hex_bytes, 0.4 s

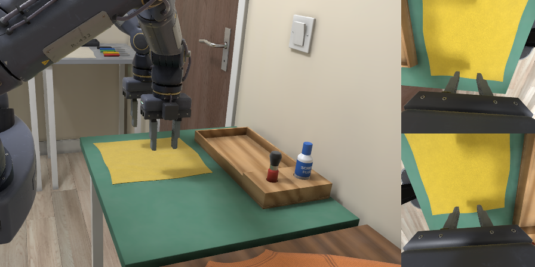R -58 381 906, 0 100 0, 93 0 36, 41. L -128 382 1057, -1 100 0, -91 -1 -41, 40. Base. Camera 455, 3 36 93, 100 -8 0

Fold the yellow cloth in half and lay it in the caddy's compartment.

8157E58097F77EC7CC9F68107FC805813801815A2D800800800
